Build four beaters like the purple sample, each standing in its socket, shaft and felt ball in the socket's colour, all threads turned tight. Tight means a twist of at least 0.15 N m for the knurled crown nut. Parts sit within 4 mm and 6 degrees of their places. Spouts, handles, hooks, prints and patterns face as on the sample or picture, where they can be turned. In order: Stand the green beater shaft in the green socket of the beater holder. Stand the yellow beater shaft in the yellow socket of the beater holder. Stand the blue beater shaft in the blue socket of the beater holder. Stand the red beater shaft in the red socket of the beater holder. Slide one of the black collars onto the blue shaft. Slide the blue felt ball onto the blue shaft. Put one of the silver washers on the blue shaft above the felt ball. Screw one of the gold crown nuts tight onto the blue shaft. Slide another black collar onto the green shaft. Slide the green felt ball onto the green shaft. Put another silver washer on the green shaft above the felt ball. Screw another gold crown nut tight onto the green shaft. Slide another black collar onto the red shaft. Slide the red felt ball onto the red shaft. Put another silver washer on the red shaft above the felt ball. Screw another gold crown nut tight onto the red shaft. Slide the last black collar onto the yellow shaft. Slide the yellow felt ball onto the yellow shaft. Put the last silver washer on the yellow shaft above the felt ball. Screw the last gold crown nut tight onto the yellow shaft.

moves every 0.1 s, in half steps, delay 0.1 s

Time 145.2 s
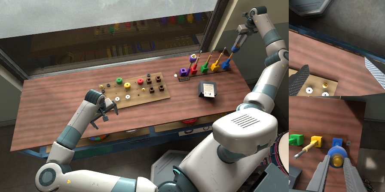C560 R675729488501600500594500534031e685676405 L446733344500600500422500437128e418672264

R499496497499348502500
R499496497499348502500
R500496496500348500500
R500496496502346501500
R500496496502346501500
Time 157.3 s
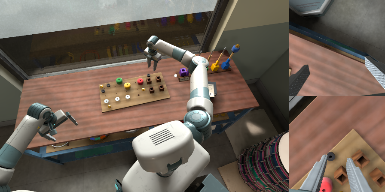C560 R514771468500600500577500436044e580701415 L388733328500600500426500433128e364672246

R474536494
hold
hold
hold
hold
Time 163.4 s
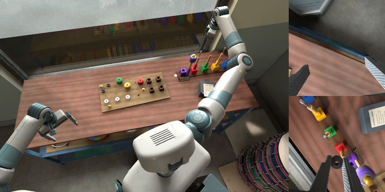C560 R619723479499600499445499417025e629674396 L388733328500600500426500433128e364672246

R579514508501542498500
R545510505501532498500
hold
hold
hold
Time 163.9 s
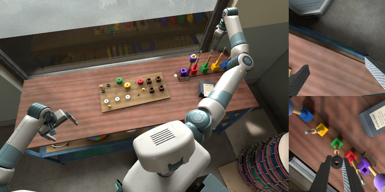C560 R629725480500600500429500429025e628674397 L388733328500600500426500433128e364672246

hold
hold
R500502496
R500504496
R500508496
R500510496
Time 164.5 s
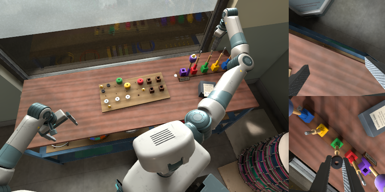C560 R629726480500600500429500429025e629674396 L388733328500600500426500433128e364672246

R500516496
R500524496
R500538496
R499554497
R499562497
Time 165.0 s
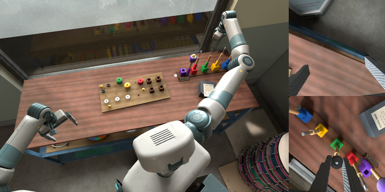C560 R629732480500600500429500429025e630675395 L388733328500600500426500433128e364672246

R499562497
R500550496
R500536496
R500522496
R499512497
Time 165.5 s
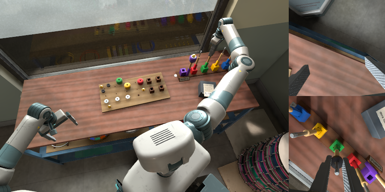C560 R629743480500600500429500429025e630676395 L388733328500600500426500433128e364672246

hold
hold
hold
R502500496500500500519
hold
hold
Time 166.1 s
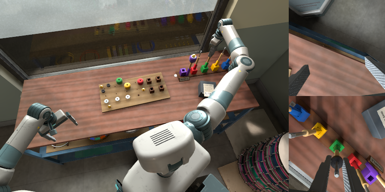C560 R629744480500600500429500429044e630676395 L388733328500600500426500433128e364672246

hold
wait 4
R498496495
hold
hold
hold
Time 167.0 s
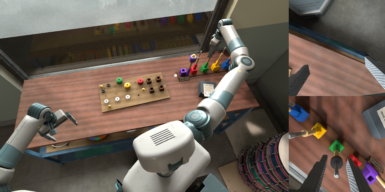C560 R629744480500600500429500429044e631676395 L388733328500600500426500433128e364672246

hold
R484496513500496500500
R464492531500490500500
R431490552500486500500e419524560
R406490566501486498524
R383490565501486498500
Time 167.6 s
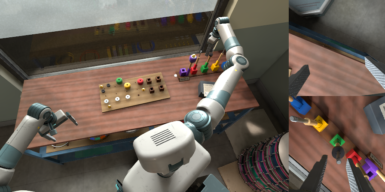C560 R621743487500600499433499425044e621679402 L388733328500600500426500433128e364672246

R368492554503486499500
R360496536503486499500
R355498521503486499500
R352502509500484500500
R351504500500484500500
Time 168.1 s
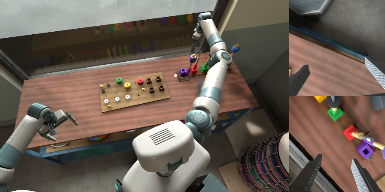C560 R594743495500600500441500419068e606682411 L388733328500600500426500433128e364672246

R353508490500484500500
R352508483500486500500
R353510475499486502500
R354510471499486502500
R354512467499486502500
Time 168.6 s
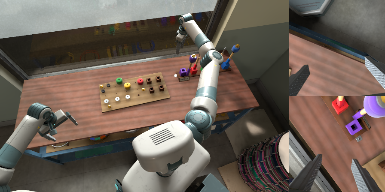C560 R564745493501600500450500414068e596686414 L388733328500600500426500433128e364672246

R355512463500486500500
R357514459500486500500
R358514455500484500500
R360516452499484502500
R361516450499484502500
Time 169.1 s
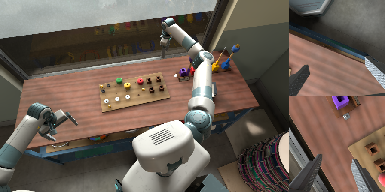C560 R536748486501600500459500409068e586690417 L388733328500600500426500433128e364672246

R362518446499486502500
R363520444499486502500
R364522443500486500500
R364522443502486501500
R364524441502486501500
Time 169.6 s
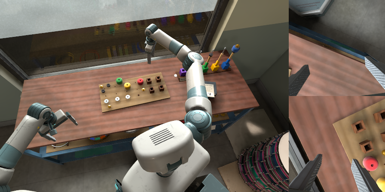C560 R509753476501600500468500405068e571694419 L388733328500600500426500433128e364672246

R367526440499486502500
R368530438499486502500
R370532438500484500500
R370536438500484500500
R370540438500484500500
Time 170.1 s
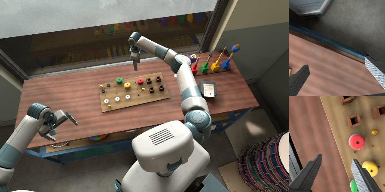C560 R479760463501600500479500402068e553699418 L388733328500600500426500433128e364672246

R372544437500486500500
R375550441502486501500
R382558446501486503500
R392564452501486503500
R414560463499486502500
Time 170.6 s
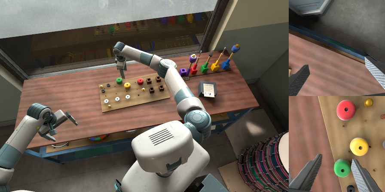C560 R457770453501600500487500401068e533704413 L388733328500600500426500433128e364672246

R437548474500486500500
R465530486
R483514493502494501500
hold
hold
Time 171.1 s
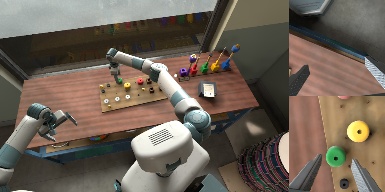C560 R449777450501600500494500400068e524706410 L388733328500600500426500433128e364672246

hold
R503498499
hold
R503498499
R504498500
hold
R504498500
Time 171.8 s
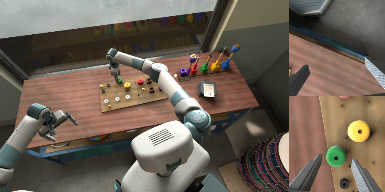C560 R449777450500600500494500400068e524706410 L388733328500600500426500433128e364672246

hold
R503498499
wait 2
R503518499
R504540500
R504554500
R504554500
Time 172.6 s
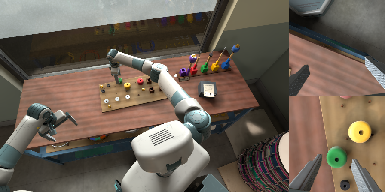C560 R449780451500600500494500400068e524708409 L388733328500600500426500433128e364672246

R503542499
R501530498
R502518496
R502512496
hold
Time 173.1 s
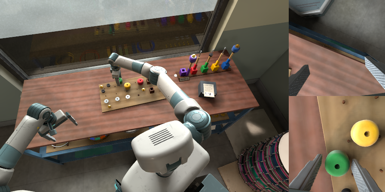C560 R449788451500600500494500400068e523711407 L388733328500600500426500433128e364672246

hold
R503498499
R503498499500500500478
hold
hold
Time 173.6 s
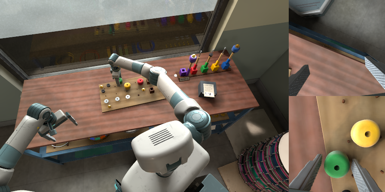C560 R449789451500600500494500400051e523711407 L388733328500600500426500433128e364672246

hold
hold
R501496498500500500495
hold
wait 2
R506476500500504500500
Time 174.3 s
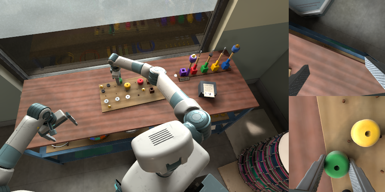C560 R449789451501600500494500400051e522711407 L388733328500600500426500433128e364672246

R512450503500508500500
R537422515499512502500
R564408528499516502500
R593406542500520500500
R610410547500522500500
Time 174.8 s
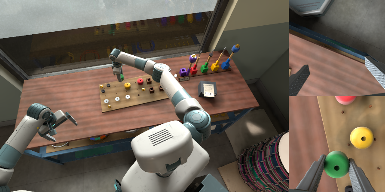C560 R457775455500600500486500401051e532706412 L388733328500600500426500433128e364672246

R620418549498522499500
R626422547498522499500
R629426544498522499500
R632430543500522500500
R633432539500522500500
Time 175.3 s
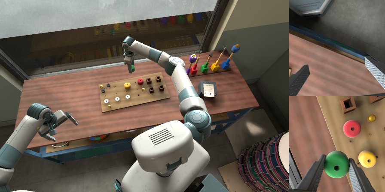C560 R481760464500600500471500404051e553700418 L388733328500600500426500433128e364672246

R636436538500522500500
R637438534500522500500
R638440532500522500500
R640442529498522499500e588480495
R640442527498524499500e582490490
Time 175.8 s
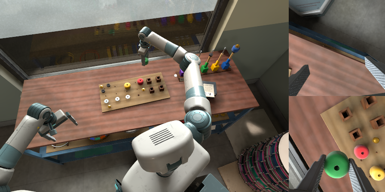C560 R508749471499600500457500410051e575694418 L388733328500600500426500433128e364672246

R642446523499522497500e579492487
R643446521501522498500e581484486
R643448519501522498500e583480482
R644448517500522500500e584472480
R646452514500522500500
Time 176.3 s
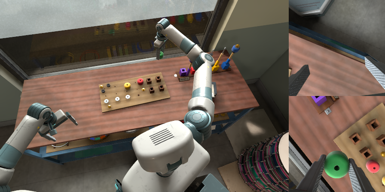C560 R536738476500600500443500418051e593691415 L388733328500600500426500433128e364672246

R646452512500522500500
R645454509501522498500
R646454507501524498500
R646458503501522498500
R648460502500522500500
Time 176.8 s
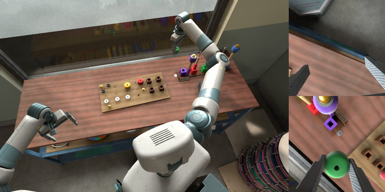C560 R568729479500600500430500429051e609684409 L388733328500600500426500433128e364672246

R649462500500522500500
R649462500500522500500
R650466498501522498500
R649468496501522498500
R651472494501522498500
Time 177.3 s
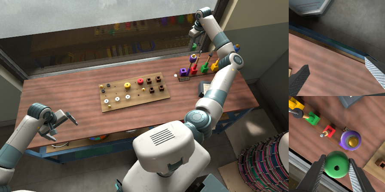C560 R595723479500600500421500439051e622678401 L388733328500600500426500433128e364672246

R651476494501524498500
R649484496501524498500
R637492497501522498500
R613500503501522498500
R581508507501520498500
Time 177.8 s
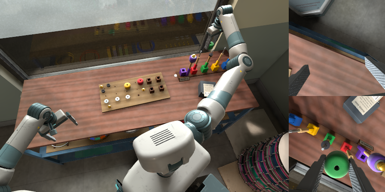C560 R623721479500600500412500452051e628674397 L388733328500600500426500433128e364672246

R549508507501516498500
hold
hold
hold
R500496496
hold
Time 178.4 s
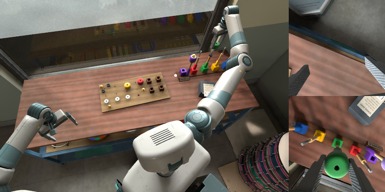C560 R629722480501600500409500458051e628675397 L388733328500600500426500433128e364672246

hold
hold
R495496496
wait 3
R500496496
hold
hold
R500506496
R500514494
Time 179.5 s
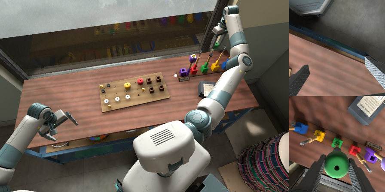C560 R629723480501600500409500458051e628675397 L388733328500600500426500433128e364672246

R500520494
R500520494
R502522496
R502528496
R502542496
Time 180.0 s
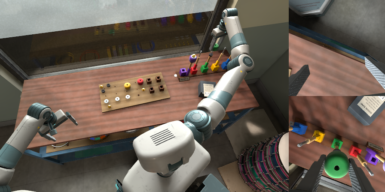C560 R629727480501600500409500458051e629675396 L388733328500600500426500433128e364672246

R500554496
R500556496
R499550497
R499536497
R499522497
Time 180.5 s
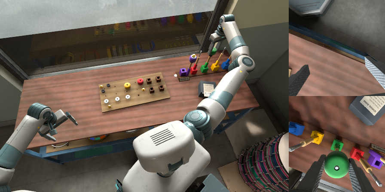C560 R629738480501600500409500458051e630676395 L388733328500600500426500433128e364672246

R500510496
hold
hold
hold
R500498496500500500517
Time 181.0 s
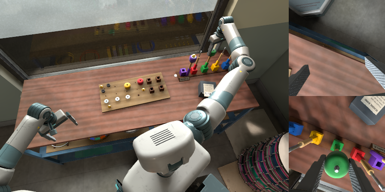C560 R629739480500600500409500458051e631676395 L388733328500600500426500433128e364672246

hold
hold
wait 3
R499486497500484500500
R499476497499468502500
R499460497499454502500
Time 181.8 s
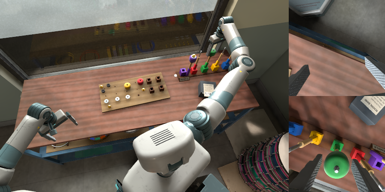C560 R629739480500600500411500455068e630676395 L388733328500600500426500433128e364672246

R499446497502448501500
R500432496502446501500
R500422496500446500500
R495416496500448500500
R490416498500448500482
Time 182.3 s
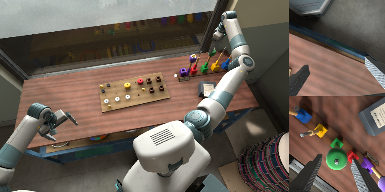C560 R629727480500600500432500427068e629675396 L388733328500600500426500433128e364672246

R487416501501448498500
R482416501501448498500
R480422501500450500500
R478430500500454500500e460480529
R476436501500458500500
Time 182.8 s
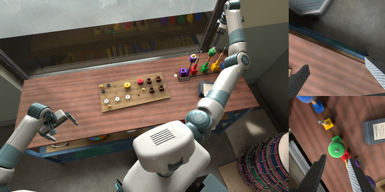C560 R626712481500600500462500408050e623673401 L388733328500600500426500433128e364672246

R471440501501460498500e469464518
R469442502501460498500e478450513
R462440502500458500500e478440511
R455434503500452500500e471438514
R448432505500448500500e468436511
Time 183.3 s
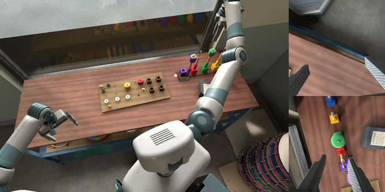C560 R620701482500600500489500401050e618664404 L388733328500600500426500433128e364672246

R444436505500448500500e462442513
R438440505500448500500e462446513
R434448503500448500500e462454513
R430452502500448500500e462460513
R426460500500448500500e465466512
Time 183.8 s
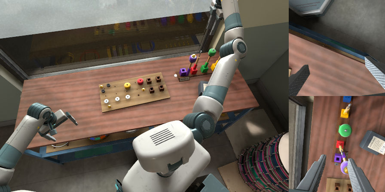C560 R608689484500600499525499403050e612654406 L388733328500600500426500433128e364672246

R423464499502448501500e462472513
R421470498502448501500e464476514
R419476497500446500500e463482511
R418478495500446500500
R417486492500446500500
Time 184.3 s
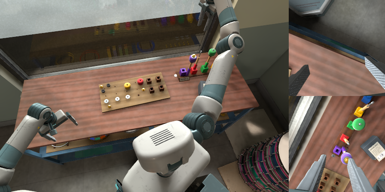C560 R593683484500600500558500418050e606650408 L388733328500600500426500433128e364672246

R416492490499448502500
R416496490499448502500
R414498489499448502500
R415502487500448500500
R417504486500448500500
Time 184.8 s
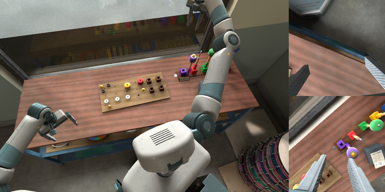C560 R576682483500600500583499444050e601649410 L388733328500600500426500433128e364672246

R418508484500446500500
R419512482499446502500
R420516480499448502500
R420518478501448503500
R421520477502448501500
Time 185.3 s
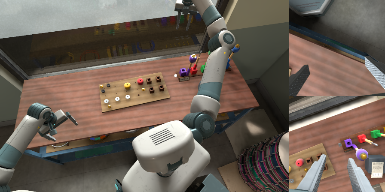C560 R560685481501600500598499478050e597650412 L388733328500600500426500433128e364672246

R421520477500448500500
R422524475500448500500
R424526475499448502500
R425528472499446502500
R428530471499446502500e472502510
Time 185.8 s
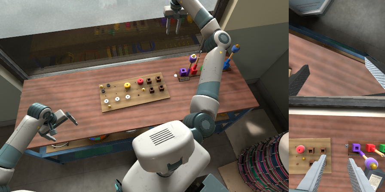C560 R544690477501600500599499514050e593652414 L388733328500600500426500433128e364672246

R426530470499446502500e473504508
R428532469500448500500
R428534469500448500500
R431536468500448500500
R431536468499448502500
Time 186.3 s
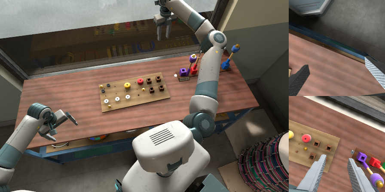C560 R530697472501600500587499549050e589654415 L388733328500600500426500433128e364672246

R434536467499448502500
R449528473499458502500
R469518481
hold
hold
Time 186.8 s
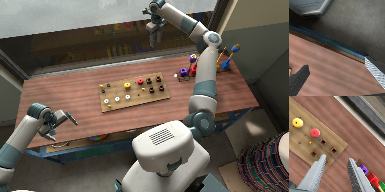C560 R519703467500600500570500571050e586656417 L388733328500600500426500433128e364672246

hold
hold
hold
R479510487500484500500
R460524477502468501500
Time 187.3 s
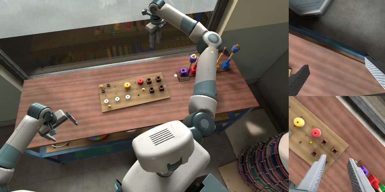C560 R519704467500600500569500573050e585656417 L388733328500600500426500433128e364672246

R442536468502454501500
R439540464502448501500
R440542463500448500500
R440544461500446500500
R440544461500446500500
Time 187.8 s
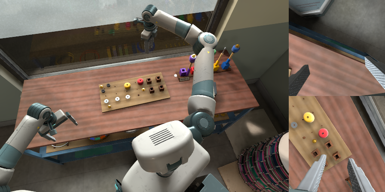C560 R507712461500600500541500591050e580659418 L388733328500600500426500433128e364672246

R440544461500446500500
R441546459500448500500e460512508
R443546460500448500500
R444548458500448500500
R446548459499448502500
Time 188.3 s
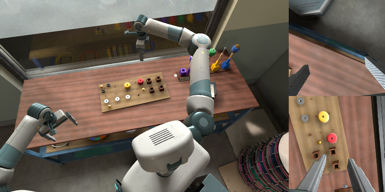C560 R496721453501600500505500600050e574662420 L388733328500600500426500433128e364672246

R446548457499448502500
R448548457499448502500
R446548457500446500500
R448548457500446500500
R449550456500446500500
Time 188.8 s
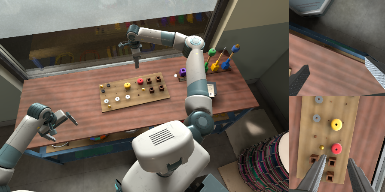C560 R485731445500600500469500595050e567666421 L388733328500600500426500433128e364672246

R452550454500448500500
R452552454500448500500
R452550454499448502500
R453552455499448502500
R453552455499448502500
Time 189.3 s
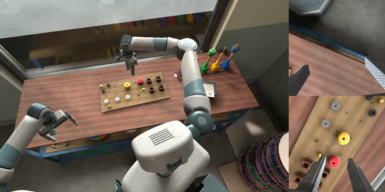C560 R475742437500600500438500578050e559671421 L388733328500600500426500433128e364672246

R456554454500448500500e455520499
R454554453500446500500e450520497
R457552452500446500500e448524496
R457552452500446500500
R459554453500448500500
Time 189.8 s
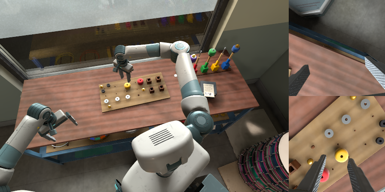C560 R466753428500600500414501550050e550676421 L388733328500600500426500433128e364672246

R459554453501448503500
R459556453499448502500
R459554451499448502500
R461556452500448500500
R460556454500448500500
